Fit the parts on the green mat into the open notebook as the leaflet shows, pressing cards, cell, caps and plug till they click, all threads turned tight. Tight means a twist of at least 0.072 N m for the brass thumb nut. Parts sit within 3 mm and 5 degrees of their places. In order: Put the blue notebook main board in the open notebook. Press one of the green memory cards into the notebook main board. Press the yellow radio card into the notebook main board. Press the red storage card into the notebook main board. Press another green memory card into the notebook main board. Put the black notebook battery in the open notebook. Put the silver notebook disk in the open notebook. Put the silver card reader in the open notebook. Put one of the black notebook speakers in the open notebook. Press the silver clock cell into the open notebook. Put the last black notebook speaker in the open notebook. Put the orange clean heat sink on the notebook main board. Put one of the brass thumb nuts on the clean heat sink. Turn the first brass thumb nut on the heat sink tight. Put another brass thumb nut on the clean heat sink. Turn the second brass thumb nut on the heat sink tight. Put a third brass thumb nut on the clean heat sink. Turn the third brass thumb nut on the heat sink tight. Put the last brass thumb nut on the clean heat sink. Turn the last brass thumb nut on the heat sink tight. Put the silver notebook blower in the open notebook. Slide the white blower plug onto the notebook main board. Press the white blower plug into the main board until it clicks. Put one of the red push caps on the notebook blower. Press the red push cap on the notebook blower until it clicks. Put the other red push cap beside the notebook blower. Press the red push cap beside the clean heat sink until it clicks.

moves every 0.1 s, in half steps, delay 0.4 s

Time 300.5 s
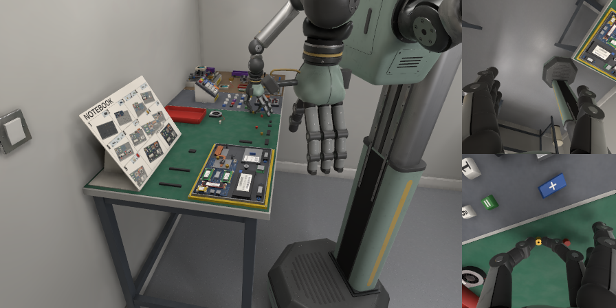C532 R530647603500600500590500457007t500486645i523587640m500511646r477589640e581519616 L537566369500600501483499598126t500576645i523426647m500426647r477426647e600484333

R476492402500494498500
R474498396500494500500r500496502
R476500400500494500500r500495503
R478500402500494500500e417514478
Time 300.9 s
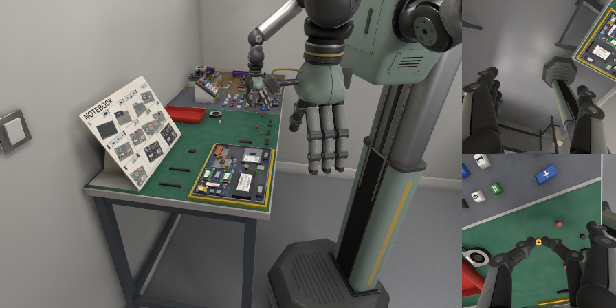C532 R527637593500600500591500459007t500486645i523582643m500511646r477589640e580519615 L538565369500600501483499598126t500576645i523426647m500426647r477426647e600484333

R480498397500494500500r500496502e412514468
R476496400500494502500e414516462
R478500398500492500500e411518457
R476500398500492500500e409514449
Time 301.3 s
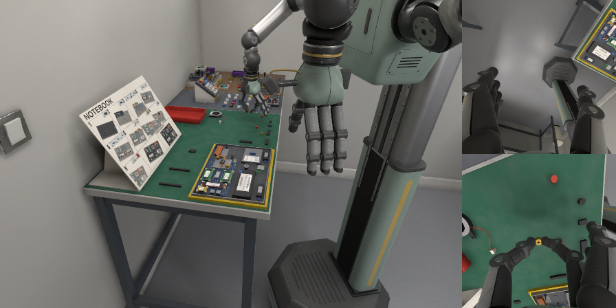C532 R522637571501600500593499463007t500486645i523582643m500511646r477585642e564522612 L537566368500600501483499598126t500576645i523426647m500426647r477426647e600484333

R476498398500494500500
R478498400500494500500
R478498400498494500500
R478498400498494500500
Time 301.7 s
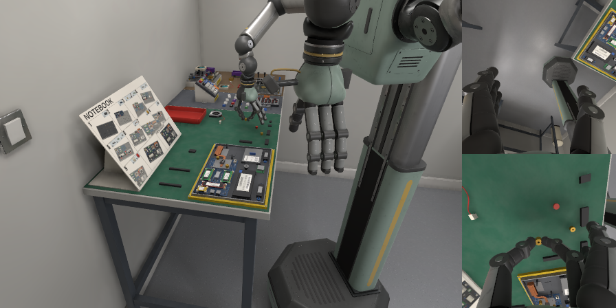C532 R516637549500600500595500468007t500486645i523582643m500511646r477582643e544526602 L538566368500600501483499598126t500576645i523426647m500426647r477426647e600484333

R476498400500494500500
R478500400500494500500e433508408
R478498400500494500500e441506407
R476498402500494500500
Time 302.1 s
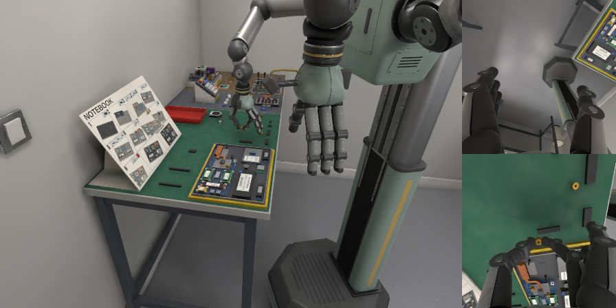C532 R511637526500600500596500473007t500486645i523582643m500511646r477582643e527530586 L538566368500600501483499598126t500576645i523426647m500426647r477426647e600484333

R478500402498494500500
R481502409498494500500
R484506423500494500500
R489520451
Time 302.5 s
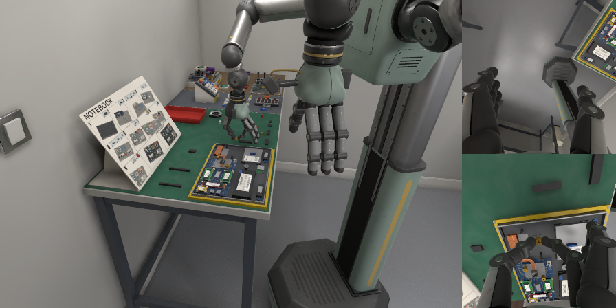C532 R506637504500600501597500477007t500486645i523582643m500511646r477582643e514532566 L538566368500600501483499598126t500576645i523426647m500426647r477426647e600484333

R494530477
R500522496
hold
hold
